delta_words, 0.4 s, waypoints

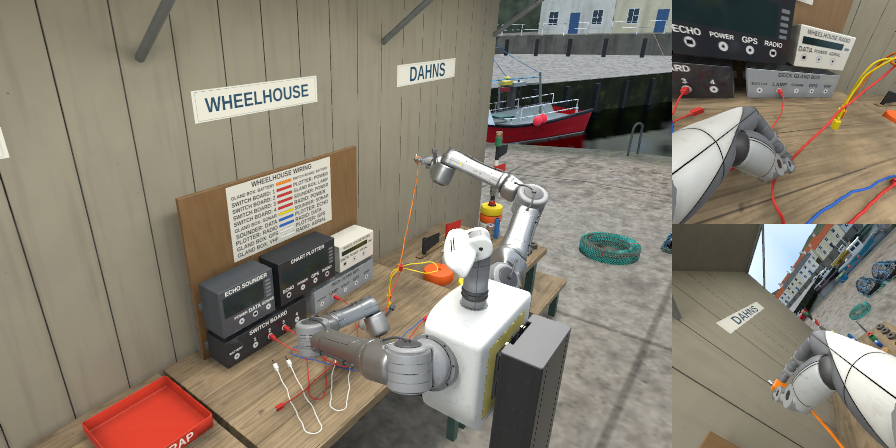R 341 520 1961, -66 6 75, 75 0 66, 1, tips 17 38 134, 17 62 135, 7 49 67, -11 47 60. L 146 1104 1578, 47 73 49, 73 0 -69, 0, tips 17 -43 135, 18 -57 136, 7 -48 68, -11 -46 60. Base. Camera 1168, -1 38 92, 100 3 0

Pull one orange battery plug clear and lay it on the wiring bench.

R left 12 down 51 near 20 tipnear 2 ccw 1 tipright 2 close 1t506537481i508465480m500500499r500501499 L right 0 tipaway 0 open 1t506457475i509543473m500500500r500501500 B500500500
